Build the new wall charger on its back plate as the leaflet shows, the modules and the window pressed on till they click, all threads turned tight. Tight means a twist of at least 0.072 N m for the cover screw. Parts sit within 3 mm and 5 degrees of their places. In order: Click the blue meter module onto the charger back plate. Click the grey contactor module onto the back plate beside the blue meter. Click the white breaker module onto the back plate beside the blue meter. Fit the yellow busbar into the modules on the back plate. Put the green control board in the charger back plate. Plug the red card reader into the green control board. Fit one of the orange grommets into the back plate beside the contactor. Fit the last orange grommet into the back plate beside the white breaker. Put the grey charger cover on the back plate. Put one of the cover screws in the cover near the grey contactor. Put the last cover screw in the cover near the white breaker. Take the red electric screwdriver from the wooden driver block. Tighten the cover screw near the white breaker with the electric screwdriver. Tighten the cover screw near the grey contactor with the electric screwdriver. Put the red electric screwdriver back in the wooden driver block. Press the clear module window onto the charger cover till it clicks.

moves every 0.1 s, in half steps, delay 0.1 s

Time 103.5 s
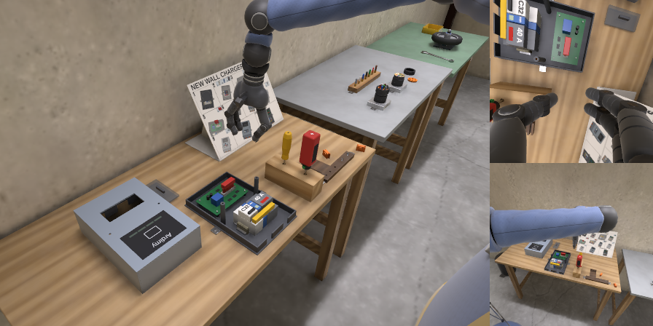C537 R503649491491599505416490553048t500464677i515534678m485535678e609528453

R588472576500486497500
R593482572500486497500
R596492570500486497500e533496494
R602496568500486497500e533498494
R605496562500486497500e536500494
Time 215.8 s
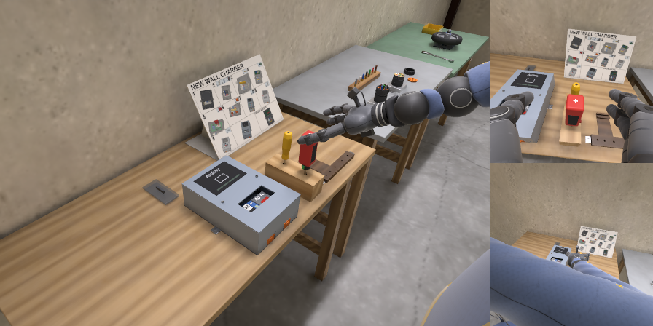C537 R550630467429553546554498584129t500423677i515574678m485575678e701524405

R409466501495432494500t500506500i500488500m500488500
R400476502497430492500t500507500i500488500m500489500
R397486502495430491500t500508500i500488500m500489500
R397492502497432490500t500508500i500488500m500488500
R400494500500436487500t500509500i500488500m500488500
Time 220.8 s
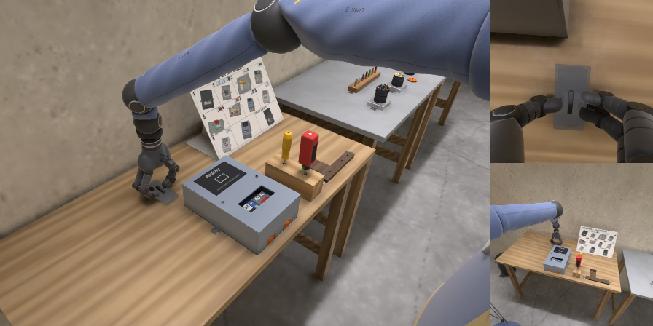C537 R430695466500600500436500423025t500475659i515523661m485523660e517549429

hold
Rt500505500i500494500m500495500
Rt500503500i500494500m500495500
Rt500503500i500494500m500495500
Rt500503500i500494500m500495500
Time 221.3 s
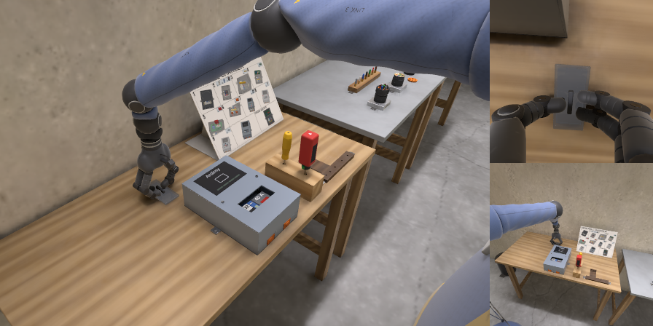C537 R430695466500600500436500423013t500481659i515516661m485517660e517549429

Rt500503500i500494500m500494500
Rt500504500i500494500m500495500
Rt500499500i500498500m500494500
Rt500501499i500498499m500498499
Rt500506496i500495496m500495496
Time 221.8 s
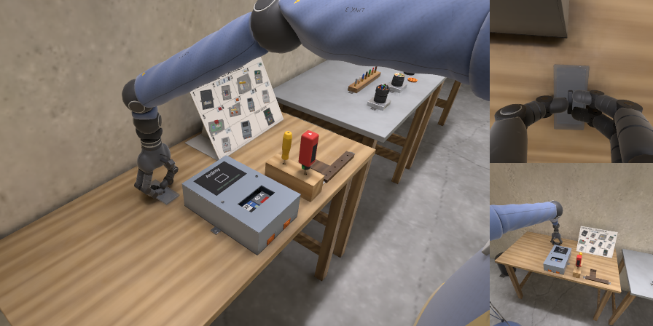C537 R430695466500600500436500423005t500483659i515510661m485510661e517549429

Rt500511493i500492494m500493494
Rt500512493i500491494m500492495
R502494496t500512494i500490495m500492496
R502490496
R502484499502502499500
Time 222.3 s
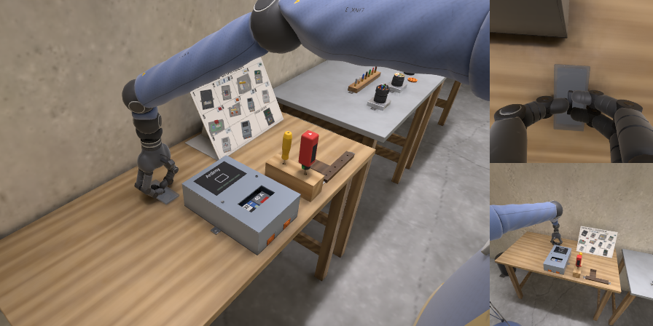C537 R431695466500600500436500423002t500485658i515509660m485510659e518549430

R502476499502504499500m500491495
R500458497500510500500
R500438497500516500500
R500414497500526500500
R502402496500534500500
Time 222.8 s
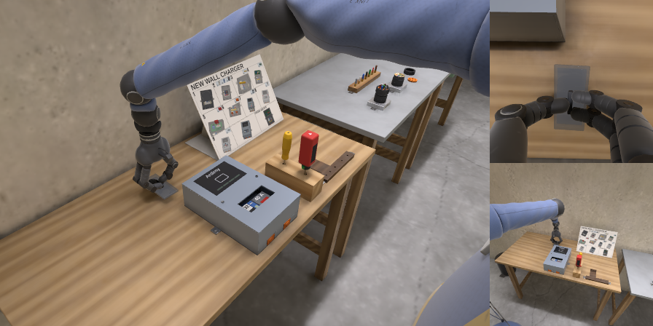C537 R430685466500600500429501429002t500485658i515509660m485510660e522541433

R509394495500540500500e526454520
R520402490500542500500e533454522
R540420483499544498500e549466527
R563444473499544498500e569478532
R585472466499544498500e589494539
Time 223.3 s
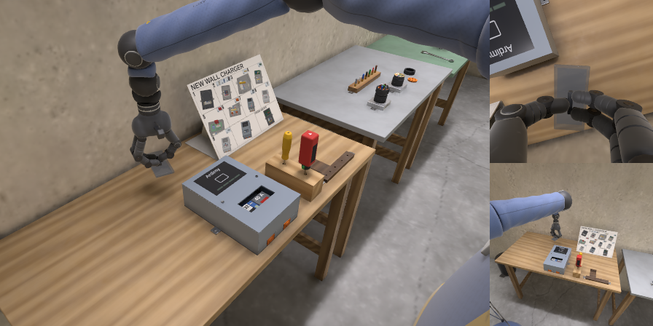C537 R436662464500600501408500460002t500485658i515509660m485510660e537529442

R601484464500544500500e599500539
R613498457499544498500e605514537
R612494458497544500500e606508531
R614502454497544500500e605514527
R611496456499544498500e603514521
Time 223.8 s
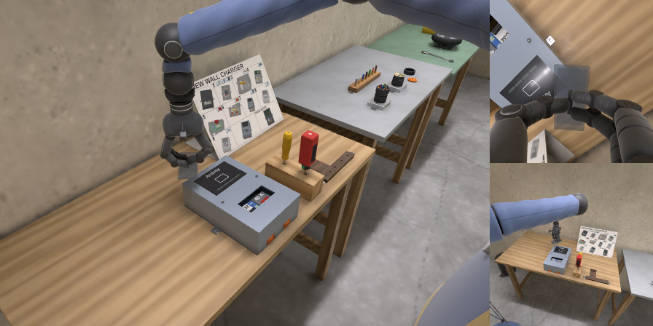C537 R464659454500600501400500499002t500485658i515509660m485510660e566529451

R611496456499544498500e599510516
R613500457499544498500e601512512
R610498459499544498500e607510507
R609502457497544500500e599512503
R597510462499542498500
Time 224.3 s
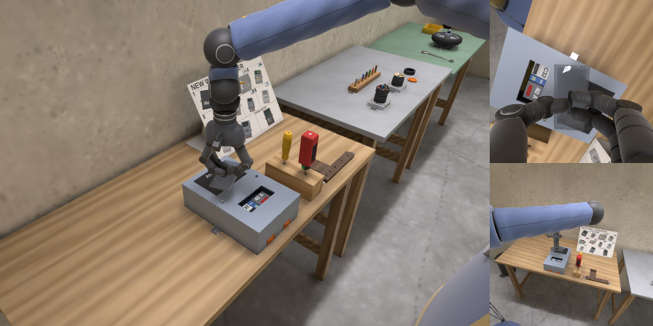C537 R493659444500600501408500539002t500485658i515509660m485510660e594531454

R579520468499536498500
R555530477499528498500
R533532487500520500500
R517526492500512500500
R506516495
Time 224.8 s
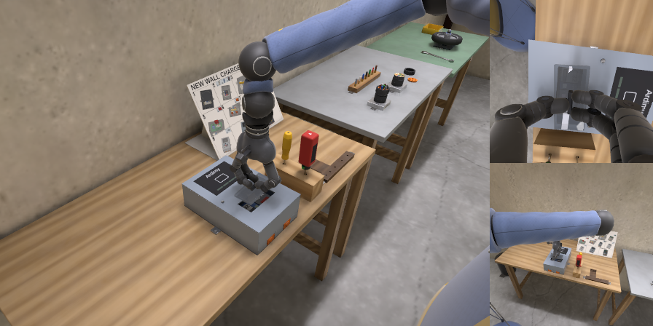C537 R508666438500600500421500562002t500485658i515509660m485510660e605536453

R500506497500502500500
hold
hold
R500498497504500502500
R502500499508502504500
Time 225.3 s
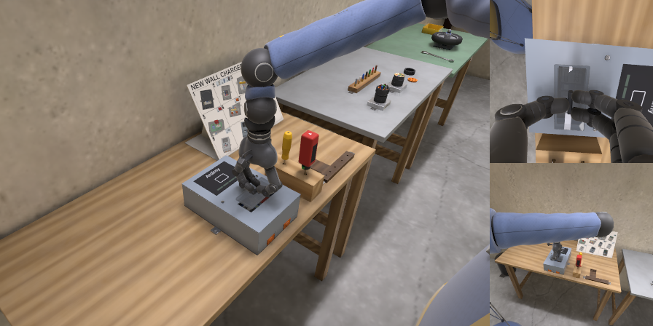C537 R509668438500600500422500563002t500485658i515509660m485510660e606536453

R502504499511504504500
R502506499512504506500
R502508496
R502506496504502502500
R501502494e497500500
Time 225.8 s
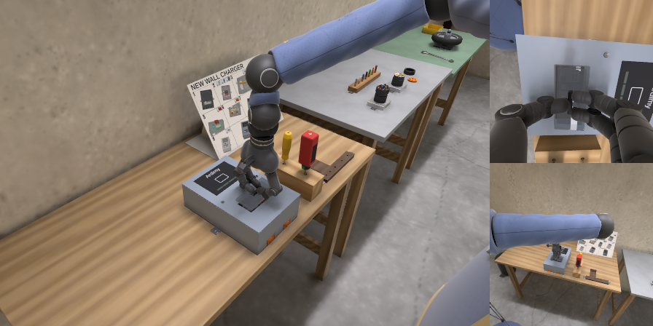C537 R509670438497600508424492565002t500485658i515509660m485510660e607538453

R498500491e496496501
R499498488
R501498489
R501498492496500498500
R501502494492500496500
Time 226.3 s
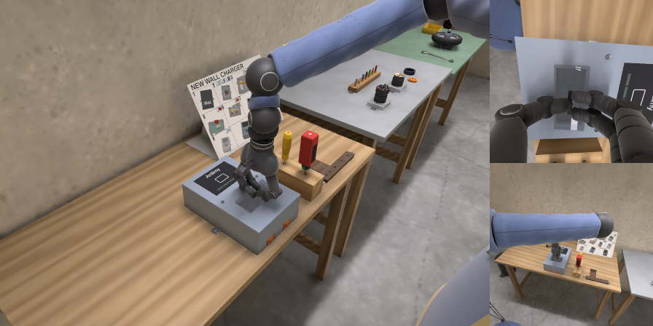C537 R509671437497600508425492565002t500485658i515510660m485510660e606537453

R499504496489500496500
R499504498488500494500
R499504498491500495500
R500506500
R500508497497500500500
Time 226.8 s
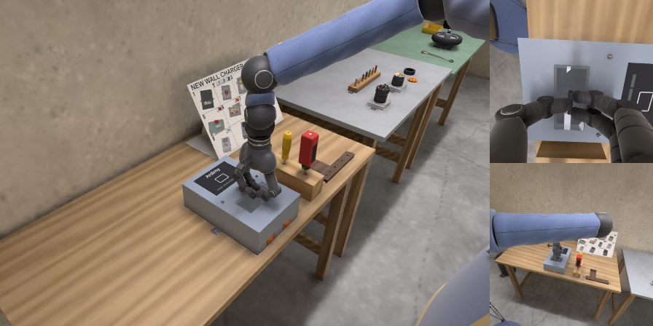C537 R509672437501600500424501565002t500486658i515510660m485510660e604538453

R500514497
R500518497
R500524497
R500524497
R502526496
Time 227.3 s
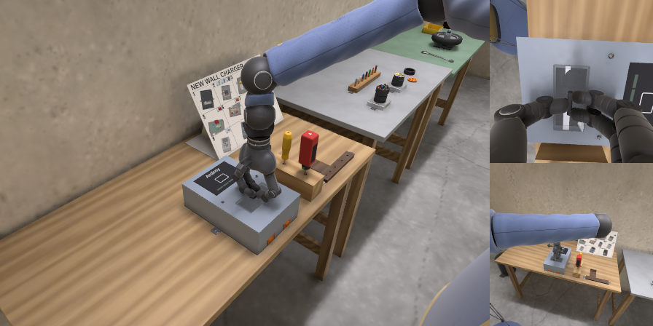C537 R509673438500600499424501565002t500484656i515509658m485509658e604539453

hold
hold
R502520496
R502512496
R502504496
R502494496
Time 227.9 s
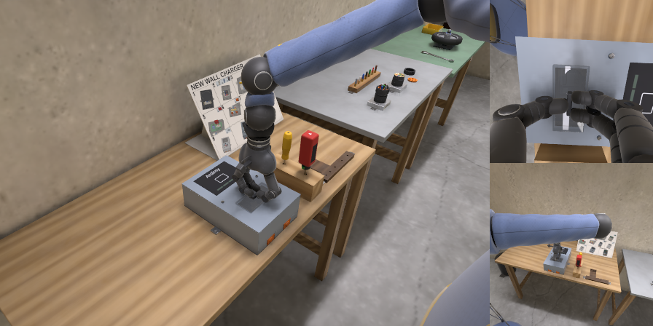C537 R509673438500600499424501565002t500484656i515509658m485509658e604539453

R502490496
R501488494
R499488496
hold
Rt500512493i500488493m500489494
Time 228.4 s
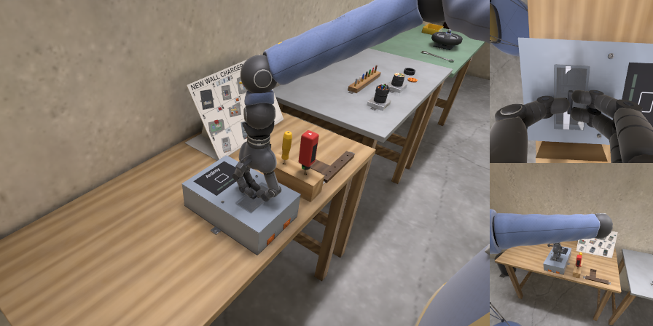C537 R509672438501600498424501565002t500485658i515510660m485510660e604538453

hold
R500492497t500509495i500491495m500491496
Rt500503498i500497498m500497498
Rt500499500i500501500m500501500
Rt500498500i500502500m500502500
Rt500497499i500503499m500503499
Rt500496499i500504499m500505499
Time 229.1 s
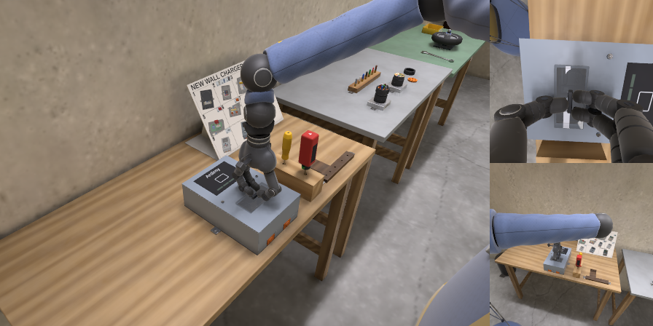C537 R509671438500600499424501565006t500483659i515511661m485512661e605538453

Rt500490500i500513500m500512500
Rt500493500i500511500
hold
Rm500503500
hold
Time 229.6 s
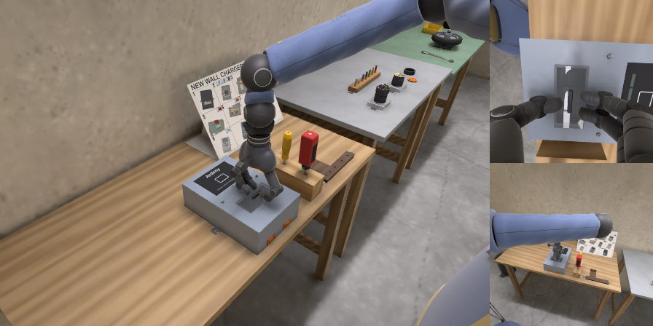C537 R509671438501600499424501565026t500475658i515523660m485523661e604538453

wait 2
R500492497
R500484497
R500468497e506486501
R501452494e508476501
R499436496e508472501
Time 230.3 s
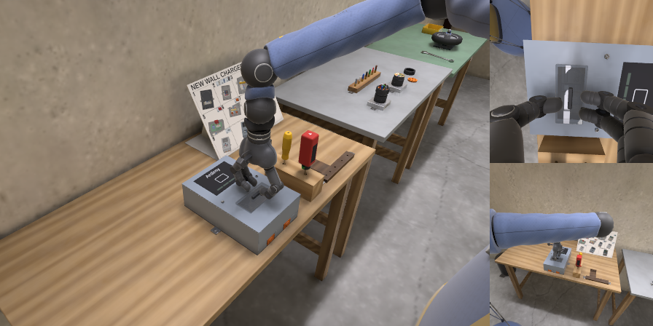C537 R509666438501600499424501565026t500475658i515523660m485523660e606535453

R498430497e513474500
R500444497e510480500
R500462497
R500482497
hold
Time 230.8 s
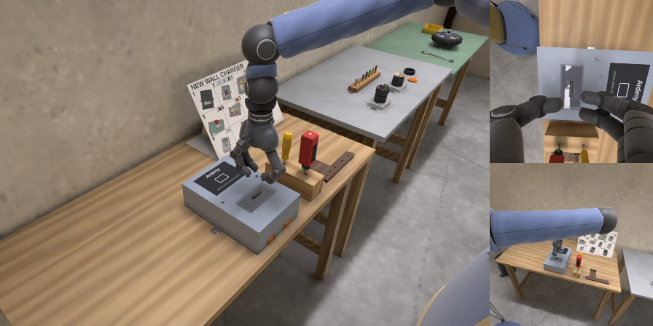C537 R509654437500600499424501565026t500475658i515523660m485523660e608530453

hold
hold
hold
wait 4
R505492491t500493500i500508500m500508500
R513484484t500487504i500516507m500516507
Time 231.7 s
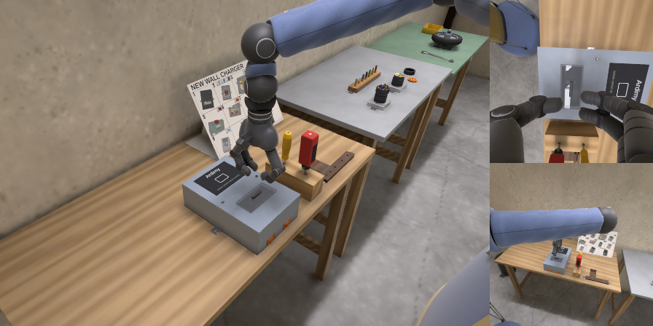C537 R509654437501600499424501565028t500474658i515525660m485525660e608530453

R525472477t500483513i500522517m500522517
R536462469t500480517i500519516m500519516
R546452458t500486513
R554444452i500505503m500505503
R559442449
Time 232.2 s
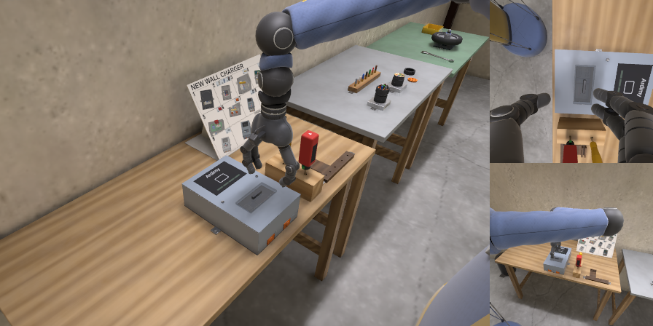C537 R519644429500600499424501565077t500450677i515549678m485549678e619527452

R557442450e557476488
R549448456t500499499m500501500e541462488
R539458462t500499500e531456491
R527472473e522466493
R515480483e518476496
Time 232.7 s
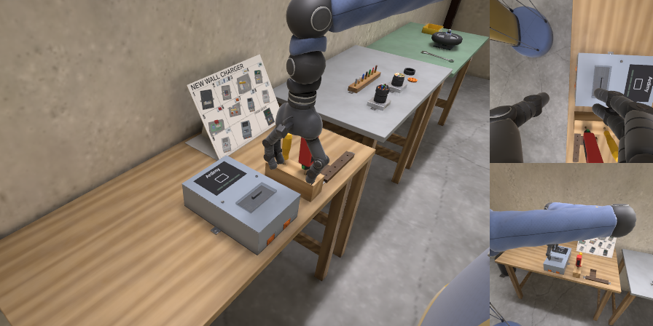C537 R531632419500600499424501565079t500448676i515550678m485550678e629518449

R508490491e513492497
Re506498498
hold
hold
hold
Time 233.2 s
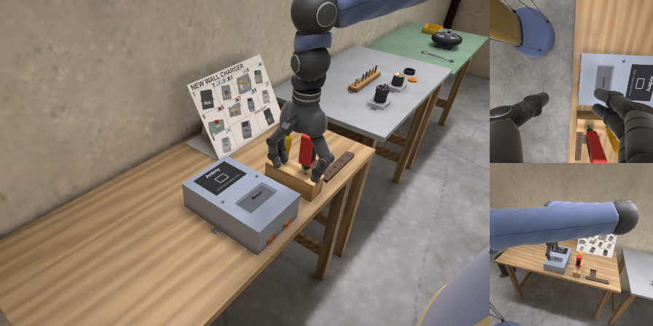C537 R532631419501600499424501565079t500448676i515550678m485550678e630516449

hold
R499498496
hold
hold
hold
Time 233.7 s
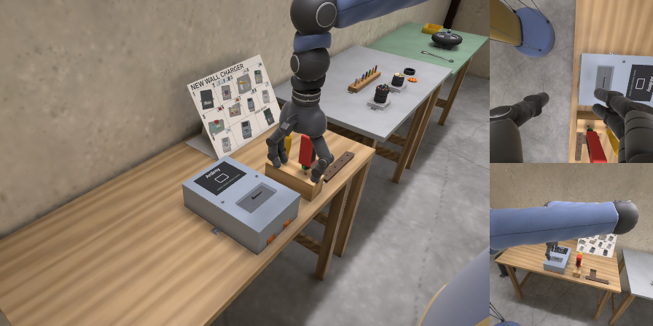C537 R532632418501600499424501565079t500448676i515550678m485550678e630516449

hold
hold
hold
hold
hold
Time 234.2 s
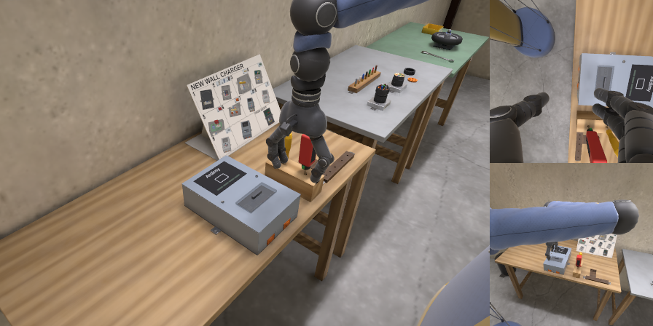C537 R532632418501600499424501565079t500448676i515550678m485550678e630516449

done
